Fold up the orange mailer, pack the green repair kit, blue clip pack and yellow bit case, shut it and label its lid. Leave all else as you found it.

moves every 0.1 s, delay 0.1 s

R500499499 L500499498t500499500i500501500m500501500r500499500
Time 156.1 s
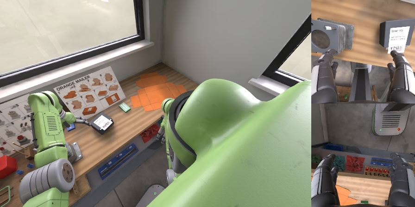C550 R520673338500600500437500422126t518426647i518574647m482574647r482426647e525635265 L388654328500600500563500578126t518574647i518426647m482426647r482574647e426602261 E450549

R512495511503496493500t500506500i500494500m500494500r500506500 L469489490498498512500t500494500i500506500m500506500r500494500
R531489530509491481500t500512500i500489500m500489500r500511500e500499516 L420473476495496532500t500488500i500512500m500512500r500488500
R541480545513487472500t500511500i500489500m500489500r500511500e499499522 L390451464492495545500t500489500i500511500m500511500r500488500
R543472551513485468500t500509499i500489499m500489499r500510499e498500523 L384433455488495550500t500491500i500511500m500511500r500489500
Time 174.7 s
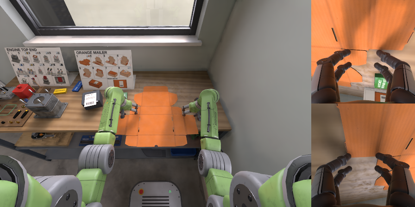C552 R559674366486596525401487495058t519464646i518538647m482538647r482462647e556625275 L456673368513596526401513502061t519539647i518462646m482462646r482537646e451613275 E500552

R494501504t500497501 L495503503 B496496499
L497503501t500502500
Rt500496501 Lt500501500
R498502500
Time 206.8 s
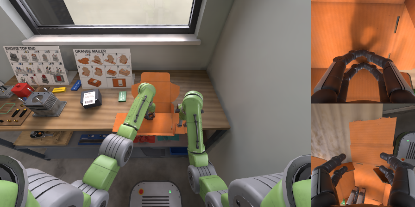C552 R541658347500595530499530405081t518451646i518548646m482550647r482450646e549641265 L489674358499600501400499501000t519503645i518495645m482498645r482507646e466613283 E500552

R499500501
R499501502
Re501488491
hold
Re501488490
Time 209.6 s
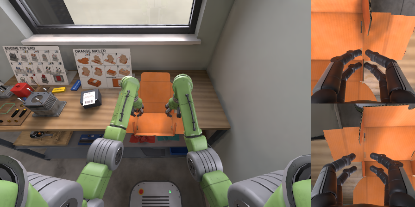C553 R530648347501599510400501501034t518475647i518525647m482525647r482475647e545618273 L470661356500600503400500501005t519511646i518490647m482490647r482509647e459610278 E500552

Lt500496500i500505500m500505500r500495500
L500500499t500496501m500500499r500500499
L500503494t500498500i500501500m500502499r500497499
L500506490t500497498i500506497m500508497r500492497
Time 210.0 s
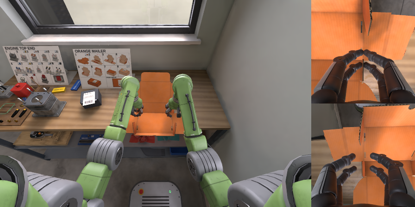C553 R529648347501599510400501501034t518475647i518525647m482525647r482475647e545618272 L470661355500600503400500501000t519507647i518493647m482491647r482508647e459610277 E500552

L500507488t500498498i500506497m500508498
L500509488
L500510490
L500511491
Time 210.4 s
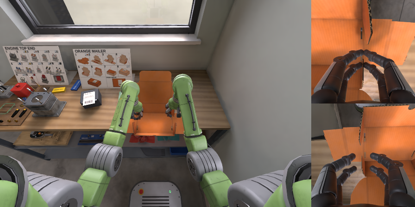C553 R529648348501599510400501501034t518475647i518525647m482525647r482475647e545618273 L470665351500600504400500501000t519507646i518495646m482493647r482507647e458613273 E500552

L500511492
L500513493
L500513494
L500513494
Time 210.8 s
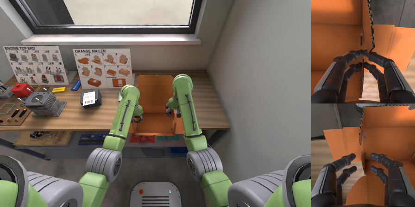C553 R529648348501599510400501501034t518475647i518525647m482525647r482475647e545618273 L470670348500600503400500501000t519507646i518495646m482492647r482507647e458615270 E500552

L501511497t500494497i500509495m500512494r500488494
L500508499t500491495i500515492m500517491r500483491
L500505499i500514493m500516492
Lr500483492
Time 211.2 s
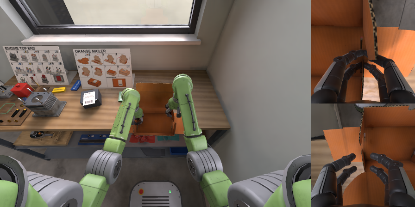C553 R529648348501599510400501501034t518475647i518525647m482525647r482475647e545618273 L470673348500600504400500501000t519507645i518496646m482493646r482507646e458617270 E500552

hold
hold
R503509496499501500500t500505500i500495500m500495500r500505500
R505519493497501500500e503505494 Lt500498500i500504499m500507498r500492498
R504524494496501500500t500505500i500495500m500494500r500505500e503502495 Lt500499500i500503499m500506498r500493498e500500501
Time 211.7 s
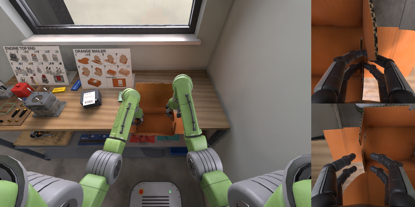C553 R530651347501600509400501502029t518478647i518523647m482523647r482477647e545619272 L470673348500600504400500501000t519507645i518496646m482493646r482507646e458617269 E500552

R502524498495501500500t500505500i500495500m500494500r500505500e501501500 Lt500499499i500503499r500493498
R501525500495500500500t500505500i500495500m500495500r500505500e500504504 Lm500506498
R500522500496500501500t500505500i500495500m500494500r500505500
R500514499t500505500i500495500m500494500r500505500
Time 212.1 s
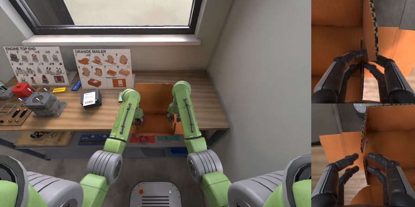C553 R531661346501600502400501502018t518483647i518517647m482517647r482482647e546620272 L470674348500600504400500501000t519508646i518495646m482493647r482508647e458617269 E500552

R499504499500500500500t500505500i500495500m500494500r500505500
Rt500505500i500495500m500494500r500505500
R500499499t500505500i500495500m500494500r500505500
Rt500505500i500495500m500499499r500505500
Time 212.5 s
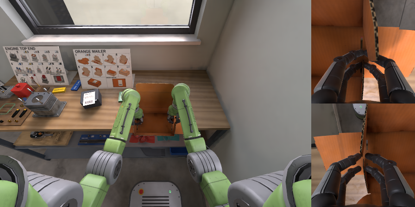C553 R531665346501600500400501502005t518490647i518511647m482510647r482489647e546621272 L470674348500600504400500501000t519508646i518495646m482493647r482508647e458617269 E500552

Rt500505500i500495500r500505500
Rt500500499i500499500r500505500
Rt500504498i500493497m500491498r500505498
Rt500508496i500488494m500485495r500509495
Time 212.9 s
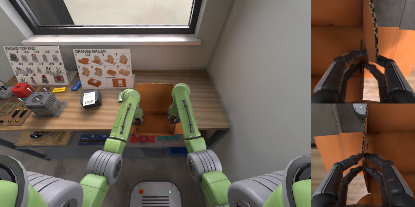C553 R531665346501600500400501502001t518492647i518509647m482510647r482493647e546621272 L470674347500600504400500501000t519508646i518495646m482493647r482508647e458617269 E500552

R499500500t500511495i500484492m500482492r500513493
R498503501r500514493
R497507503m500486493
R497511503i500486493m500487494
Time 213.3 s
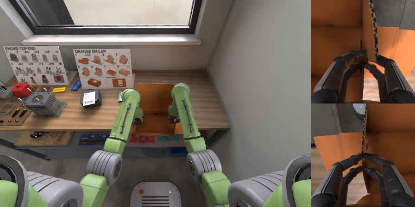C553 R531665346501600501400501502000t518493646i518508646m482506646r482492647e546621273 L470674348500600504400500501000t519508646i518495646m482493647r482508647e458617269 E500552

R496514503r500515493
R495516503
R495517502 Lt500497500i500504498
R493516501m500489496 Lt500494498i500509496m500511496r500487495
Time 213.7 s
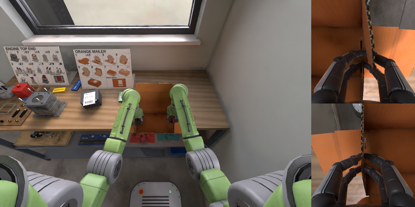C552 R529668349501600501400501502000t518494646i518507646m482505645r482491646e545623275 L470674348500600504400500501000t519508646i518495646m482493647r482508647e458617270 E500552

R492515499 Lt500490496i500514493m500516493r500482492
R490515498 Lm500516492
R489516497m500487494
R492521497
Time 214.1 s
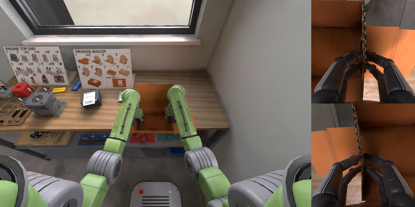C552 R526671350501600502400501503000t518494646i518507646m482505645r482491646e544623275 L470674348500600504400500501000t519505645i518498645m482494646r482507647e458618270 E500552

R495525497 Lm500515493
R498522497498499500500 L500501498499499500500
R499513498498498501500r500515494 L500502497499498500500r500483492
R499513498498497501500 L500502496499498500500
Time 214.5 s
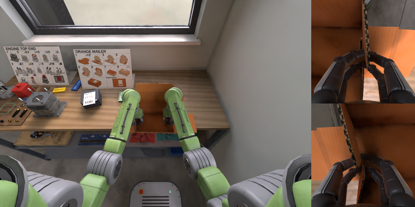C552 R524675350501600502400501502000t518496645i518505645m482505645r482491646e543625276 L470674348500600504400500500000t519507646i518496645m482493646r482507647e458618270 E500552

L500501496499498500500t500492496i500512494m500515493r500484492
R500513498499498500500 L500499497t500506501i500496501m500499500r500500499
L501496499t500534504i500465505m500468504r500531503
L501494501t500551501i500444502m500447501r500553500
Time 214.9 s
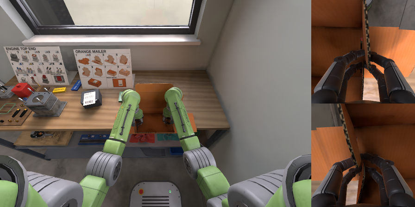C552 R524674350501600502400501499000t518496645i518506645m482505645r482491646e543625276 L470674347500600504400500498000t519509646i518496645m482493647r482508647e458617269 E500552

L500495502t500545498i500448499m500450499r500550499
L500496501
L500492501r500512497
L500473502502500500500
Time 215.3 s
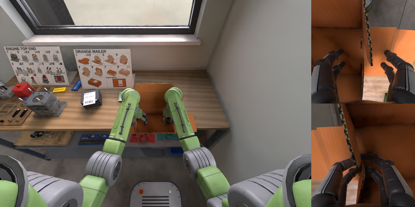C552 R524674350501600502400501499000t518496645i518506645m482505645r482491646e543625276 L470671346500600504400500498103t519561647i518441648m482441648r482559648e458617269 E500552

L499454503504500500500e500487499
L494447501503501499500e498490502
L485454499501501497500e495492504
L467472496497501494500e488494504
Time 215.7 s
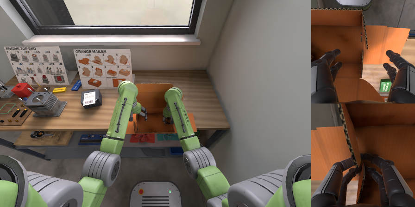C552 R524674350501600502400501499000t518496645i518506645m482505645r482491646e543625277 L469652347501600508400501499110t519563646i518437647m482437647r482563647e457612269 E500552

L452491490493501490500e482495502
L447506483492500488500e480499497
L450516478493498488500
L455525473494497488500
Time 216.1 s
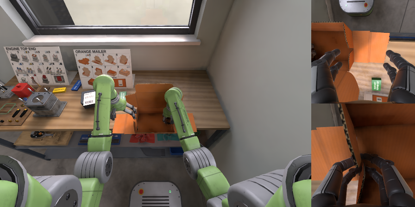C552 R524675350501600502400501499000t518496645i518506645m482505645r482491646e544625276 L450650340516599501401516498110t519563646i518437647m482437647r482563647e449612267 E500552

L459530469494497488500
L462532467494497488500
L463533467495497488500
L464533469495497489500
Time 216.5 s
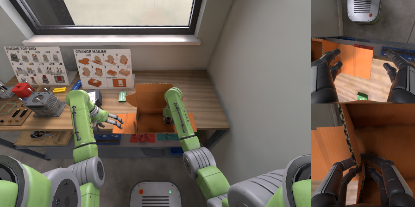C552 R524675350501600502400501499000t518496645i518506645m482505645r482491646e543625276 L435661328533594495406532493110t519563646i518437647m482437647r482563647e445614262 E500552

L468535473496497491500
L479541484498498494500e490513500
Re500504498 L490547496500499498500e494517501
L496547505502500501500
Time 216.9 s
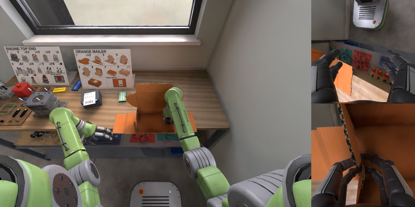C552 R524674350501600502400501499000t518496645i518506645m482505645r482491646e544625276 L422678316548587493413547487110t519563646i518437647m482437647r482563647e439620261 E500552

L498540512504500502500
L499524524508500502500
L500509532511500502500
L501501524508499502500
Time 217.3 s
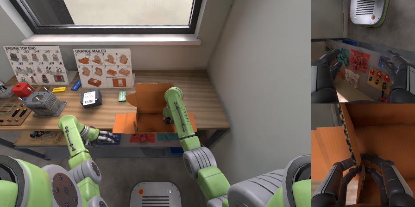C552 R524674350501600502400501499000t518496645i518506645m482505645r482491646e544624276 L420691321548588497413547490110t519563646i518437647m482437647r482563647e438626263 E500552

hold
L502500503501500501500
hold
L502498502t500496500i500503500m500501499r500497500
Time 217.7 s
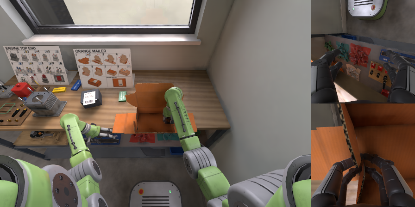C552 R524674350501600502400501499000t518496645i518506645m482505645r482491646e544624276 L420692327547588504412547493110t519563646i518437647m482437647r482563647e437627264 E500552

L503488502t500494500i500505500m500503499r500495500
L504477502i500505500m500504499r500495500
L505468501i500505500m500505500r500495500
L507462501t500499500i500505500m500505500r500495500
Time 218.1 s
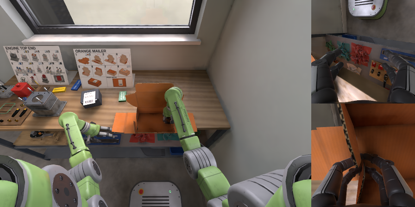C552 R524674350501600502400501499000t518496645i518506645m482505645r482491646e544624276 L421685327546589504412546493100t519557646i518442647m482442646r482558646e439623263 E500552

L513458502500500497500t500498500i500505500m500505500r500495500
L519456504500501494500t500497500i500505500m500505500r500495500
L527458506499508492500t500497500i500505500m500505500r500494500
L533461509499514492500t500496500i500505500m500505500r500494500
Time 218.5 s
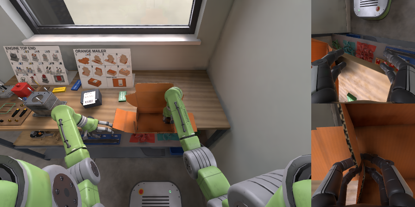C552 R524674350501600502400501499000t518496645i518506645m482505645r482491646e544624276 L426669327549587505413549493092t519555646i518447647m482449647r482553646e440617262 E500552

L538466512499517495500t500496500i500505500m500505500r500494500e502476516
L540471515499516498500t500496500i500505500m500505500r500494500e505483517
Re500506499 L541478518500511501500t500496500i500505500m500505500r500495500e509488514
L543484519500505503500t500496500i500505500m500505500r500495500e511496510
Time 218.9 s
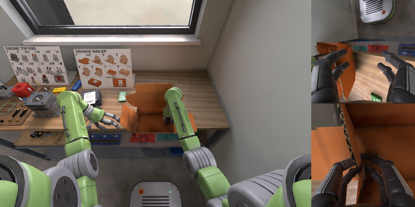C552 R524675350501600502400501499000t518496645i518506645m482505645r482491646e544624276 L441655332554584493417555512082t519551646i518453646m482457647r482546646e441608268 E500552

L546491516500499503500t500495500i500505500m500505500r500495500
L549497514501495502500t500496500i500505500m500505500r500495500
L547505508501491504500t500495500i500505500m500505500r500495500
L542511503501489507500t500495500i500505500m500505500r500495500
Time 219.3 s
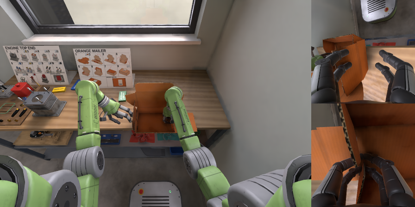C552 R524673350501600502400501499000t518496645i518506645m482505645r482491646e543624276 L460649338550586493415551513070t519545646i518459646m482464647r482540646e447607270 E500552

L534516500500489510500t500495500i500505500m500504500r500495500
L524520498500491511500t500495500i500505500m500504501r500495500
L514522497500494512500t500495500i500505500r500495500
L507522497500498513500t500495500i500505500m500502502r500495500
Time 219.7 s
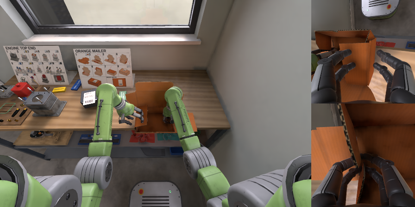C552 R524673350501600502400501499000t518496645i518506645m482505645r482491646e543624277 L474655339537593501407537499056t519538646i518466646m482476644r482534646e453614264 E500552

R500513499498500500500 L503522497499500514500t500495500i500505500r500495500
L500522497497500513500t500495500i500505500m500500503r500495500
L498523498496500513500t500495500m500500503r500501500
R500513499 L497527498496500513500t500495500r500501500
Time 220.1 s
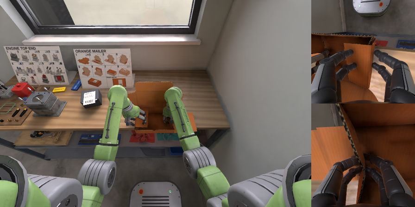C552 R524674351501600502400501499000t518497644i518504644m482505645r482491645e543625278 L475657340524597504403524498048t519533646i518469646m482477643r482531647e455615264 E500552

L495530498496500514500t500495500
L494533498496500514500t500501500i500503502
L493535497496500514500t500501500i500502503m500494504
L491537497496499514500
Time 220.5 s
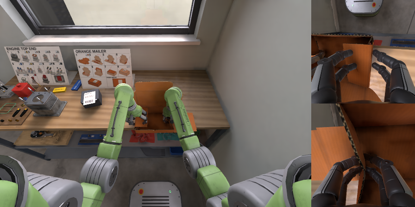C552 R524674352501600502400501499000t518497644i518504644m482505645r482491645e543625279 L475657341513599504401513499046t519530647i518468643m482477642r482532647e456615266 E500552

L490539497496499512500t500491498i500508502m500504503r500489498
R499503505499500500500 L499503505499500500500t500477492i500529495m500523495r500468489
Lt500466485i500545485m500539485r500454477
R498503503 L499505504t500466484i500544480m500541479r500454474
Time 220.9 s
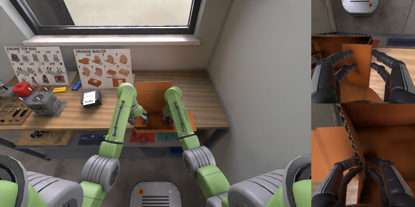C552 R524673352501600503400501499000t518496645i518504645m482505645r482491646e542624278 L475655340511599503401511498023t519519644i518480642m482486641r482519644e456613266 E500552

Lt500477489i500530486m500524487r500464479
Lt500484494i500514497m500515495r500471485
Lt500487496i500509499m500511497r500476488
Lt500488496i500506500m500509498r500479491
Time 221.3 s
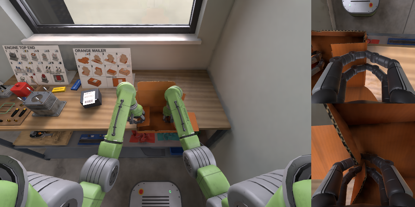C553 R524673351501600502400501500000t518495646i518506645m482505645r482490646e543624276 L475656340509600503400509498000t519509641i518499635m482501636r482511642e457613264 E500552

Lt500506504i500486510m500488509r500508504
Li500488510m500490509
Li500489509m500491508
Li500491508m500492507
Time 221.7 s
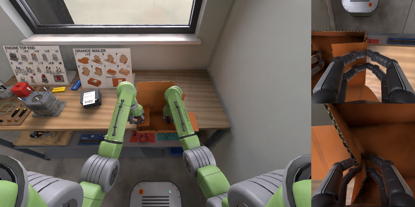C552 R524673351501600502400501500000t518495646i518506645m482505645r482490646e543624277 L475655340508600503400508499000t519514646i518500638m482502640r482515646e457613265 E500552

Li500491508m500493507
Li500491507m500493506
Li500492507
Li500492507
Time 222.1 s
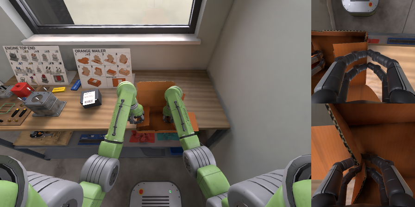C552 R524673351501600502400501500000t518495646i518506645m482505645r482490646e543624277 L475655340508600504400508499000t519516647i518503640m482505641r482519647e457613265 E500552

Li500493507
Lt500484493i500505498m500508496r500479491
Lt500472485i500521486m500523483r500461478
Lt500468481i500526479m500529476r500458472
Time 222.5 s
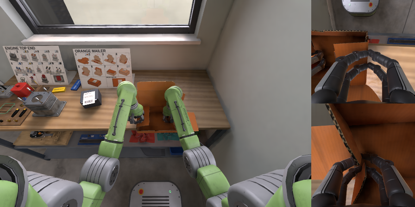C552 R524673351501600502400501500000t518495646i518506645m482505645r482490646e543624277 L475655340508600503400508498000t519515647i518505640m482506641r482516646e457613265 E500552

Lt500473485i500521485m500524482r500464478
Rt500505498i500492497m500491497r500511496 Lt499477488i500517489m500519487r500470483
Rt500501499i500498499m500498499r500503499 L499508499499500499500t499502501i500491507m500490506r500502501
Rt500499500i500501500m500501500r500499500 L499507500t500496499i500495504m500497503r500493498
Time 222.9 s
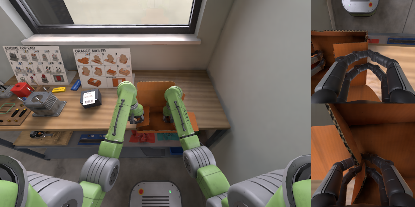C552 R524673351501600502400501499000t518495646i518506646m482505645r482490647e543624277 L475655340508600503400508499000t519514646i518505639m482506640r482515646e457613265 E500552

R501503498t500499500i500501500m500502500r500499500 L499506501498499499500
R503501498t500498500i500502500m500502500r500499500 L500506501t500493498i500497503m500499502r500490497
R505500496499499500500t500497500i500502500m500502500r500498500 Lt500493497i500498502m500500501r500489496
R507499495t500491500i500507500m500508500r500493500
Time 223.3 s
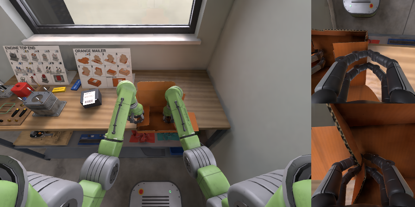C552 R525673350501600501400501499001t518492646i518509646m482508646r482488647e544624276 L475655340509600502400509497000t519515647i518504640m482505641r482516647e457612266 E500552

R508497496499499501500t500484501i500513501m500514501r500486500 Lt500494498i500497503m500499502r500491497
R508497496499499501500t500487501i500512501m500513501
R508497496499499500500r500493500
R507497497499499500500t500499500i500504500m500504500r500499500
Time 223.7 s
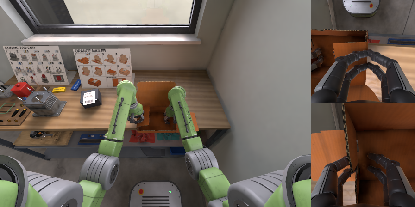C552 R528672349500600500400500497026t518478647i518520647m482520647r482476647e545624275 L475655340509600502400509497000t519515647i518504640m482505641r482516647e457612266 E500552

R504499498r500502500
Rm500501500
hold
hold
